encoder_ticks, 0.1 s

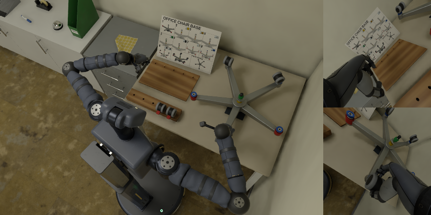R joints 89 83 -82 133 -101 78 -142, 396 -305 934, -23 -9 -97, 95 21 -24, 47, tips 14 16 124, 24 77 125, 5 78 126, -10 43 56, -22 42 51. L joints 108 80 -95 129 74 -73 49, 462 308 992, -1 0 -100, -100 4 1, 28, tips 16 -17 107, 16 -77 107, 6 -43 74, -10 -40 66, -21 -39 60. Torso joints 618. Base. Camera -111 -508 2300, 29 37 -88, 65 -76 -11
3056,2988,1120,3563,896,2939,435,47,14,16,124,24,77,125,5,78,126,-10,43,56,-22,42,51,3282,2962,965,3513,2885,1219,2603,28,16,-17,107,16,-77,107,6,-43,74,-10,-40,66,-21,-39,60,618,0,0,2048

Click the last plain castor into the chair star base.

3060,2987,1124,3565,901,2942,433,48,14,14,124,24,78,125,5,80,126,-10,44,55,-21,41,51,3281,2964,964,3514,2884,1220,2603,28,15,-16,107,16,-77,108,6,-43,74,-10,-40,66,-21,-39,60,618,0,0,2048
